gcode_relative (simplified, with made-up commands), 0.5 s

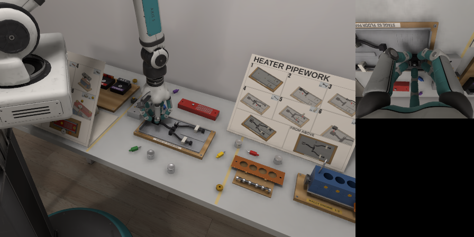R 433 146 56, 3 2 -100, 13 99 3, 32, tips 0 -24 147, 22 -8 147, 15 20 146, -15 19 146, -23 -8 147. Base. Camera 208 -659 733, 28 72 -64, 95 -32 6

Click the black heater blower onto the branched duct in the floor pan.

G91 G1 X14.0 Y19.9 Z74.5 A0.0 B0.0 C0.0 S64.7
M100 (thumb) 0.0 -16.4 0.0
M100 (index) 15.7 -5.1 -0.1
M100 (middle) 9.5 12.8 0.5
M100 (ring) -9.0 13.3 0.5
M100 (little) -15.7 -4.9 -0.1
